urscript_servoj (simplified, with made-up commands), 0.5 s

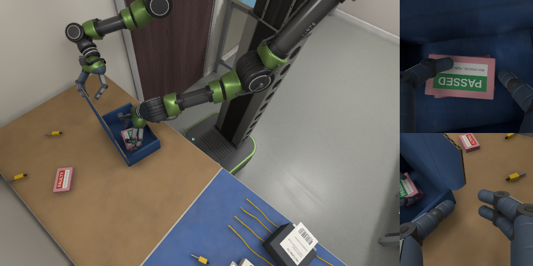R joints 27 26 48 55 -104 -2, 629 -282 934, 59 55 -59, 68 -73 1, 30, tips 0 -24 145, 12 23 147, -12 23 146. L joints -28 17 56 44 -45 66, 595 -82 845, 52 -8 -85, -25 -97 -6, 77, tips 0 50 145, 12 -24 144, -12 -64 146. Torso joints 776. Base. Camera 706 397 1620, -39 -34 -85, -76 64 10
right: servoj([0.4679, 0.4609, 0.8325, 0.9681, -1.8219, -0.0317])
right: rq_move(195)
right: set_thumb([0.000, -0.024, 0.145])
right: set_index([0.012, 0.023, 0.147])
right: set_middle([-0.012, 0.023, 0.146])
left: servoj([-0.4802, 0.3029, 0.9833, 0.7731, -0.7895, 1.1605])
left: rq_move(99)
left: set_thumb([0.000, 0.050, 0.145])
left: set_index([0.012, -0.024, 0.144])
left: set_middle([-0.012, -0.064, 0.146])
set_torso([0.776])
set_base([0.000, 0.000, 0.0000])

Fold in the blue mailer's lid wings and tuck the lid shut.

right: set_thumb([0.000, -0.024, 0.146])
left: rq_move(39)
left: set_thumb([0.000, 0.061, 0.146])
left: set_index([0.012, -0.060, 0.146])
left: set_middle([-0.012, -0.064, 0.147])
set_base([0.000, 0.000, 0.0001])
